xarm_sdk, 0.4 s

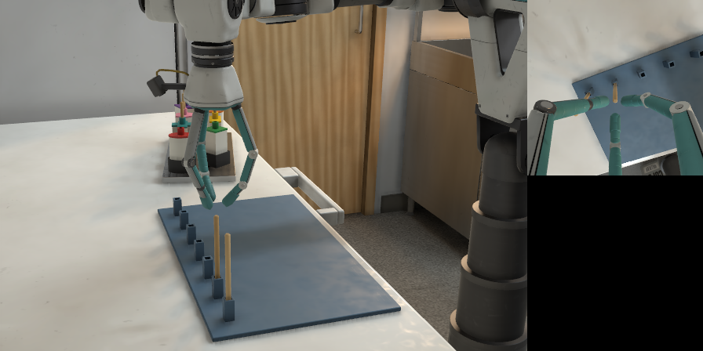R 627 89 1037, 0 0 -100, -81 -59 0, 20, tips 0 -16 200, 14 8 200, -14 8 200. Base. Camera 903 1022 1425, -33 -88 -34, -94 35 0
arm.set_servo_cartesian([626.7, 89.2, 1036.8, -179.9, 0.0, -53.8])
arm.set_gripper_position(95)
arm.move_thumb(0.0, -16.2, 199.6)
arm.move_index(13.8, 8.0, 199.6)
arm.move_middle(-14.0, 8.3, 200.1)
base.move(0.0, 0.0, 0.0)

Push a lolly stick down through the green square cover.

arm.set_servo_cartesian([626.4, 90.2, 1015.3, -180.0, 0.0, -53.8])
arm.move_index(14.4, 8.4, 199.6)
arm.move_middle(-14.1, 8.3, 200.0)
base.move(0.0, 0.2, 0.0)
